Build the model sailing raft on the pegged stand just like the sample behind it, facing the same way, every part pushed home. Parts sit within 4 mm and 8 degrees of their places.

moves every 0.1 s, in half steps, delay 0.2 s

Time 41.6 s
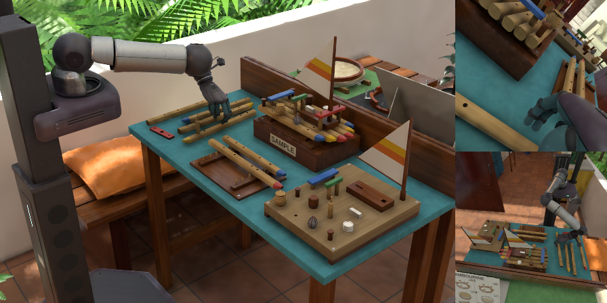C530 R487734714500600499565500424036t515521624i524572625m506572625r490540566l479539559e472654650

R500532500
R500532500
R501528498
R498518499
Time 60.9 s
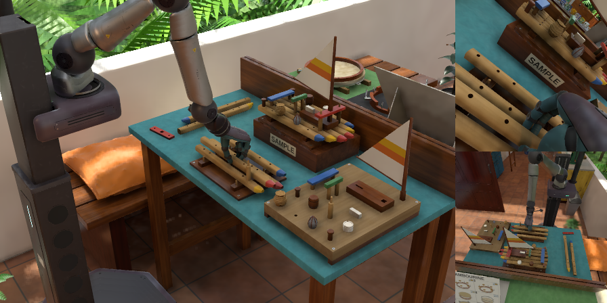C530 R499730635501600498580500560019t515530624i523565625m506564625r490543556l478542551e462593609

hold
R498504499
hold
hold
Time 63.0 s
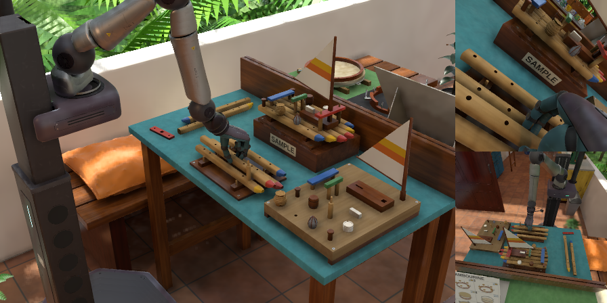C530 R499730635502600497583500556019t514530625i524564625m506564625r490543556l478542551e462592612

hold
hold
hold
Rt502510497i499496499m499493497
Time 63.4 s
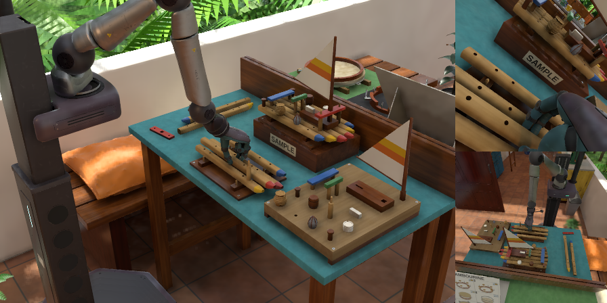C530 R500731635502600497583500556019t514530624i524564625m506564625r490543556l478542551e463593612

R496502499t501503499i500499499m500498499
Rt500499500i500501500m500501500
R496500499t500497500i500503500m500503500
Rt500495500i500505500m500505500
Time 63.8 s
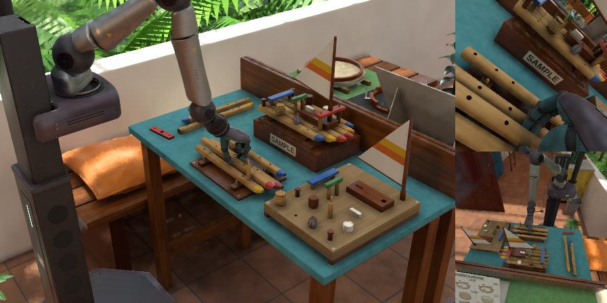C530 R500731635502600497583500556020t514529624i524565625m506565625r490543556l478542551e463593612

Rt501492500i500507500m500506500r500500503l500499502
R496498499t501492500i500503500m500504500r500499503l500498505
R497496497t501493501i500501501m500501500r500498507l500499504
R490492492502502501500t501495501r500499504
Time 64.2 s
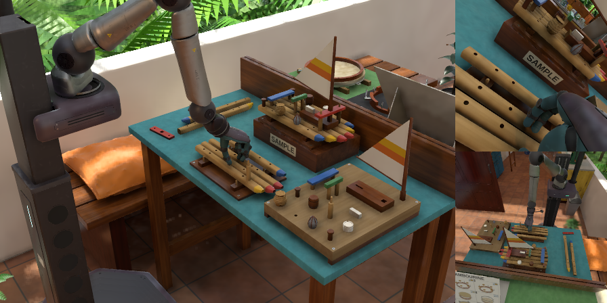C530 R499731635502600497583500556033t514524624i524571625m506571625r490542558l478540553e463593612

R480490485504502501500t501500500l501499503
R473492480503500503500t500502500r500500502
R471498481505500504500t500503500l501499503
R477506486r500500502
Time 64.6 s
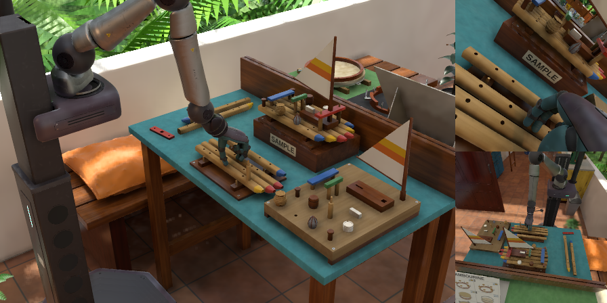C530 R497730633501600499583500556035t515521624i524571626m506571625r490541562l478539557e462592609

R487514493502500501500r500500502l500500502
R495514496r500500502
hold
R497498497
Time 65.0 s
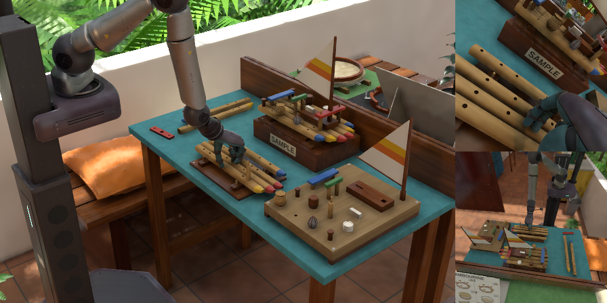C530 R495731631500600500583500556033t515522625i524570625m506570625r490541565l478539560e462593607

R496488501
R495476521499502502500i500501500m500501500
R495468549500506500500
R491474586500518500500
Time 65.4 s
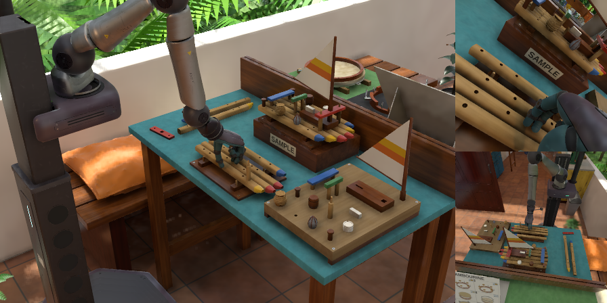C530 R495730632500600500583500556033t515522625i524571626m506571625r490541566l478539560e461592607

R489484617500532500500
R486496637498546499500
R485500645498558499500
R485502647498564499500
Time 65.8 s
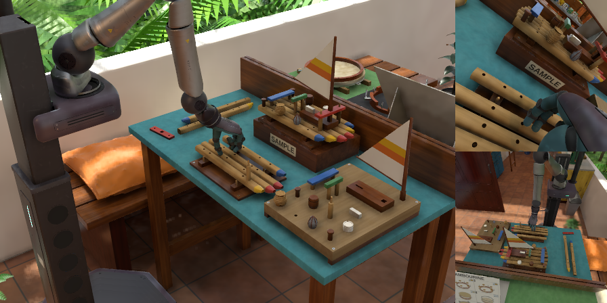C530 R494727646499600501589500546034t515522625i524571625m506571625r490541566l478539560e461589620

R484500643498568499500
R485500633498562499500
R485500616498554499500
R488500600501546498500
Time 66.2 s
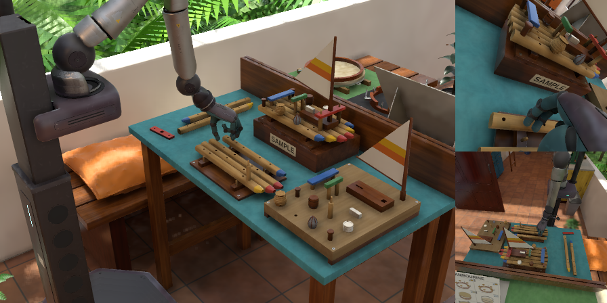C530 R492728669499600500599501513034t515522625i524571625m506571625r490541566l478539560e456588656

R490502590501542498500
R493500580501538498500
R494498576503532499500e402534593
R495498570503528499500e456518540
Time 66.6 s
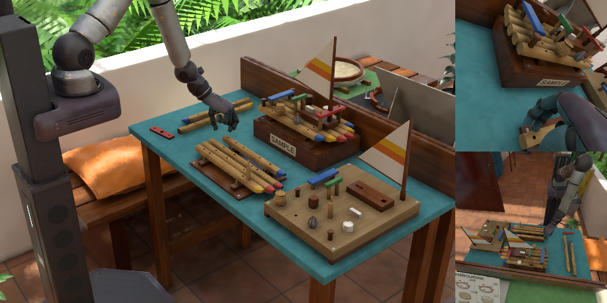C530 R490728685500600499599500486034t515522625i524571625m506571625r490541566l478539560e438592683

R493500561503526499500e507504498
R493502555500528500500e529500483
R492502565499532502500e536508483
R490502596499546502500
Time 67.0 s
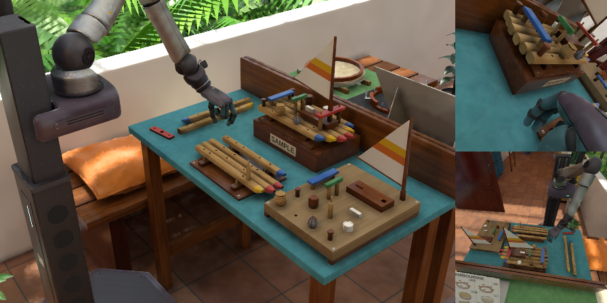C530 R489728698501600500595499469034t515522625i524571625m506571625r490541566l478539560e429596693

R487502627502560501500
R485502647501570503500
R483504653501570503500
R481504650501564503500
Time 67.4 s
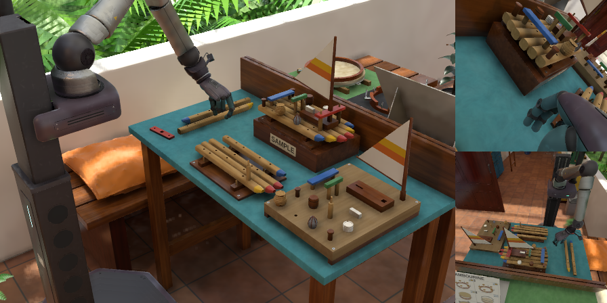C530 R488728717501600500582499442034t515522625i524571625m506571625r490541566l478539560e434602693

R481504640501550503500e494628549
R486508620501534503500
R488514593500520500500
R494522559
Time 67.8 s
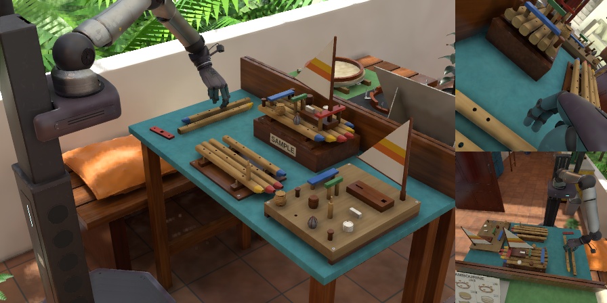C530 R486730740500600500560500420034t515522625i524571625m506571625r490541566l478539560e434622701

R496522530
hold
R499506502
R501502498502500501500
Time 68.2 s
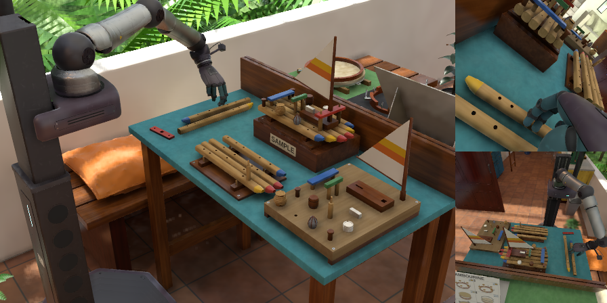C530 R485733748500600499557499418034t515522625i524571625m506571625r490541566l478539560e433634703

hold
hold
hold
hold
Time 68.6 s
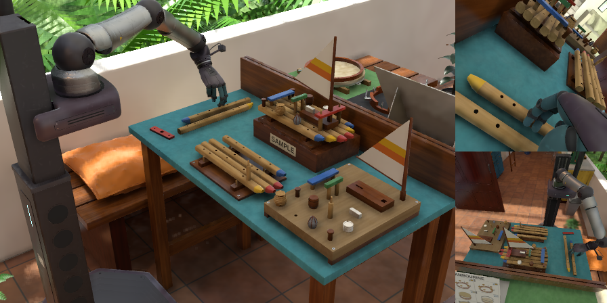C530 R485734748500600500557500418034t515522625i524571625m506571625r490541566l478539560e433634703

R501496496
R502496494
hold
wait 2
R499506497
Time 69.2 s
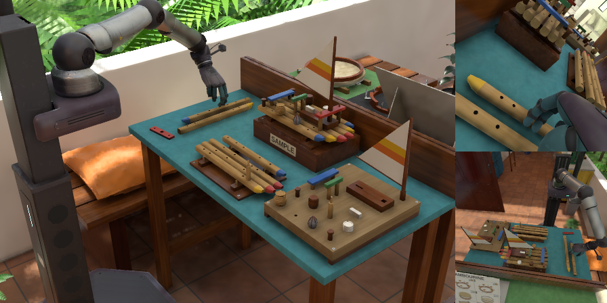C530 R485733748500600500557500418034t515522625i524571625m506571625r490541566l478539560e433634703

R499514497
R499526497
R499532497501498498500
R499532497
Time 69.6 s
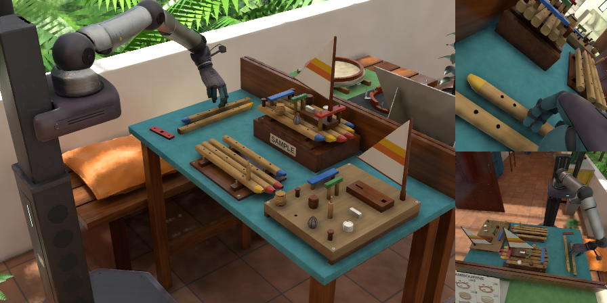C530 R485735748500600500557500418034t515522625i524571625m506571625r490541566l478539560e433635703

R499528497
R499516497500500500500
hold
hold
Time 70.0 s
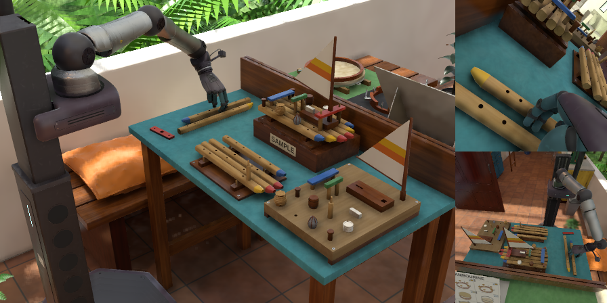C530 R485740748500600500557500418034t515522625i524571625m506571625r490541566l478539560e433639703

hold
hold
Rt500506500i500495500m500496500
hold
Rt500506500i500495500m500495500
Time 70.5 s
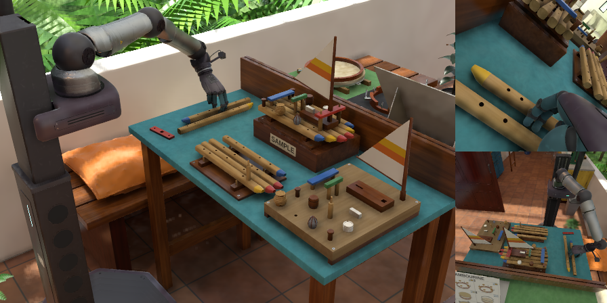C530 R485741748500600500557500418032t515523625i524570625m506570625r490541566l478539560e433641703

Rt500505500i500495500m500495500
Rt500505500i500495500m500495500
Rt500500499i500499500m500498500
Rt500506498i499498499m500499499l501500499
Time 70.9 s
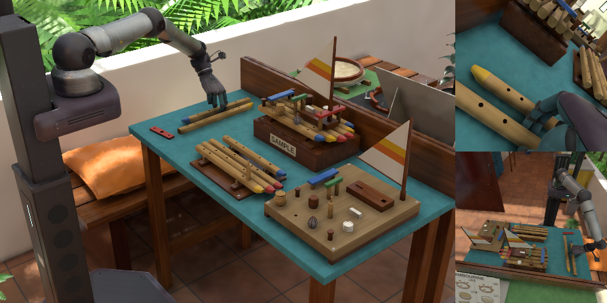C530 R485741748500600500557500418022t515529625i524565626m506566625r490541566l478539560e433641703

Rt501512496i499496498m500497498r500500497l501500497
Rt501516496i499493498m500495498
Rm500494498r500500497
R501492496t501513496r500500497l501501497
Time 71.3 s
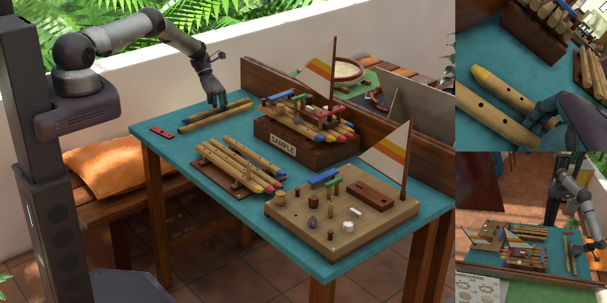C530 R485741748500600500557500418020t515530624i524565625m506565625r490541564l479539558e433641703

R501482496m499493497
R498468489r500500497
R492450476r500500497l500500498
R481446451500494500500
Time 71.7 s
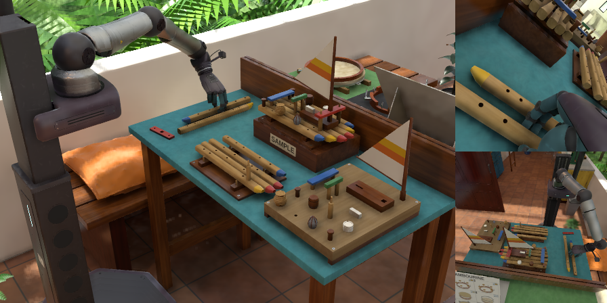C530 R485739748500600500557500418019t515530624i524565625m506565625r490541560l479540555e433638703

R472450422500488500500m500494498r500501497l500500498
R463464394500478500500
R458474373500464500500
R454480359500450500500r499501499l500501499
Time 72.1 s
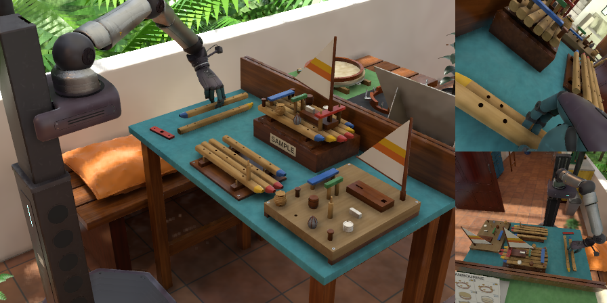C530 R482732740500600500560500420019t515530624i524565625m506565625r490541558l479540553e434625701

R452482347500438500500e457382470
R452484341499434502500e442396478
R458486348497436501500e434422490
R464488360497442501500r500501499l500501499e427450504
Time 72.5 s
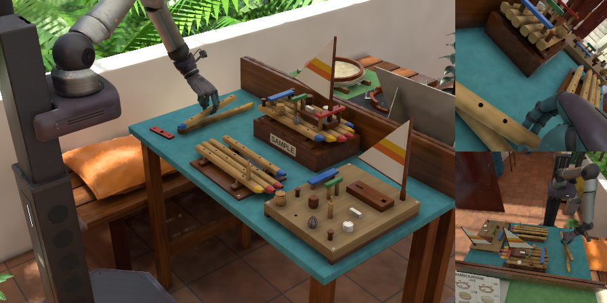C530 R476729718502600501580499441019t515530624i524565625m506565625r490542557l478541552e430602696

R471488376499448502500e414478523
R478488393497458503500
R482490405496464505500e496486492
R487492415497468503500e557476458
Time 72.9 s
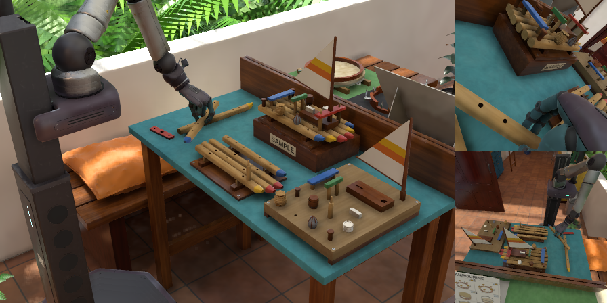C530 R471727697502600501595498470019t515530624i524565625m506565625r490543556l478542551e418592696

R494492421499468502500e587474439
R497490418502464501500
R500488404502456501500
R504486387502448501500
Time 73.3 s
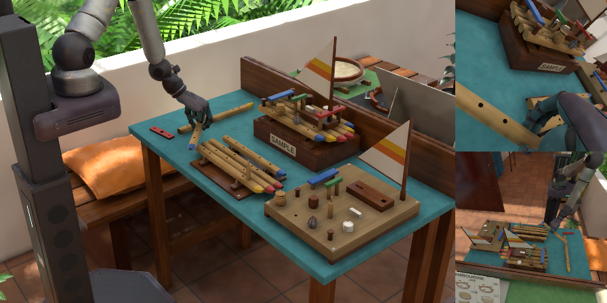C530 R470726681500600499600500490019t515530624i524565625m506565625r490543556l478542551e426588689

R513484373502442501500
R522482364504436501500
R534480361504434501500
R546480357502434501500
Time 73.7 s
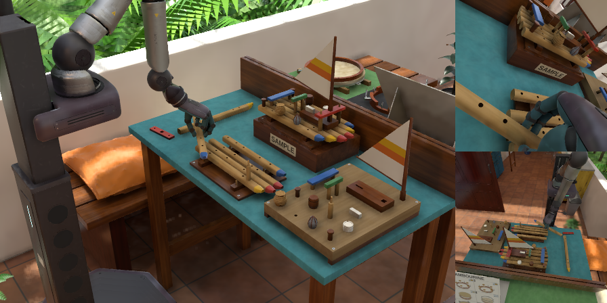C530 R471724664501600499599500516019t515530624i524565625m506565625r490543556l478542551e442586675

R555484360502440501500
R565490370500452500500
R558508395500468500500
R540532427498482499500
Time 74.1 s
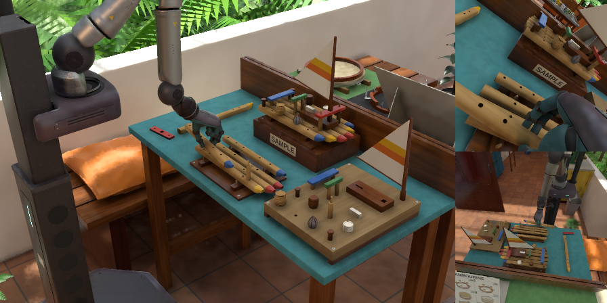C530 R479721642500600501587499549019t515530624i524565625m506565625r490543556l478542551e456584645

R520544460
R508544482t502512497i498492498
R502530494
hold
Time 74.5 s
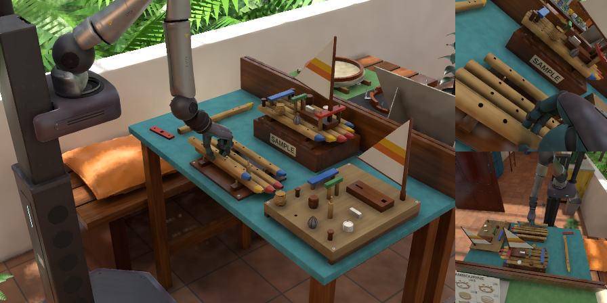C530 R486726631500600500581500558019t515530624i524565625m506565625r490543556l478542551e461588631

hold
hold
hold
hold
hold
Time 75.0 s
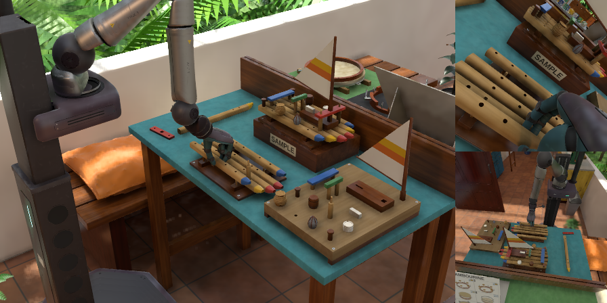C530 R486729630500600500581500558019t515530624i523564625m506564625r490543556l478542551e464592631

R497500501
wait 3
R497502501502498501500
R499504502504496501500
R499506502
R500504500
R498506499
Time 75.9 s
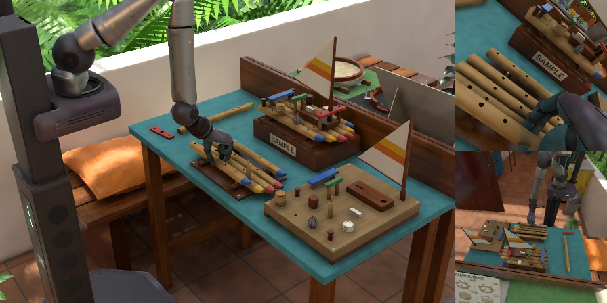C530 R486729631500600501581500559019t515530624i523564625m506564625r490543556l478542551e464592630

R498508499
R498510499
R498510499
Rt501513497i500493498
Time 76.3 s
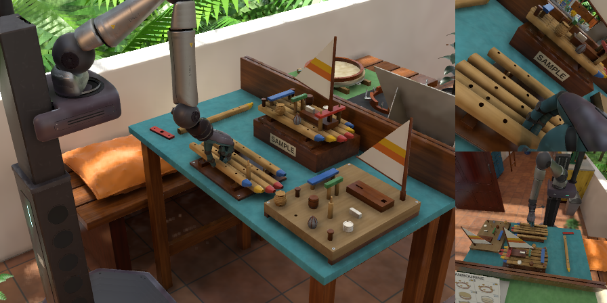C530 R487731631500600502580499560019t515530624i523564625m506564625r490543556l478542551e465594630

hold
hold
hold
R497502501t500507498i499497499m500498499
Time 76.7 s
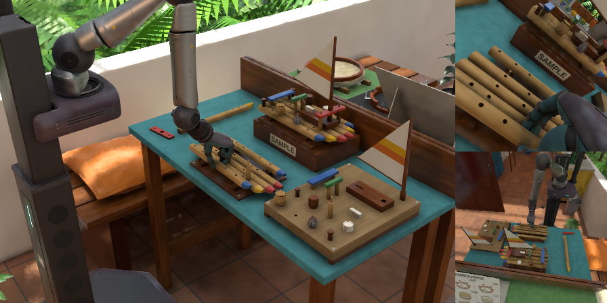C530 R487732631500600502580499560019t515529625i524563625m506564625r490543556l478542551e466595630

Rt500501500i500501500m500501500
R497500501t500498500i500503500m500502500
Rt500496499i500505500m500505500
R498500499t500494499i500507500m500507500r500499502l500499501
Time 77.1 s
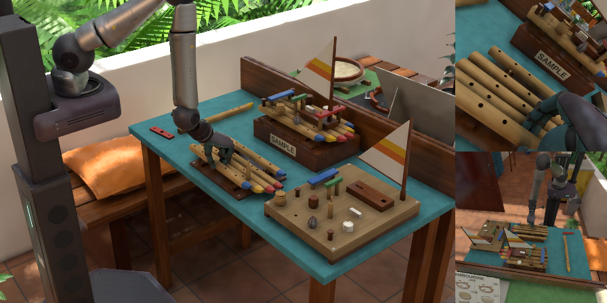C530 R487732631500600502580499560020t515528625i523563625m506564624r490543556l478542551e466595630

Ri500508501m500508501r500497503l501497503
Rt500497500i501509501m500508501r500498506l501498505
Ri501509501m500508502r500499504
Rt500501500i501509501m500508502r500500503l500500502
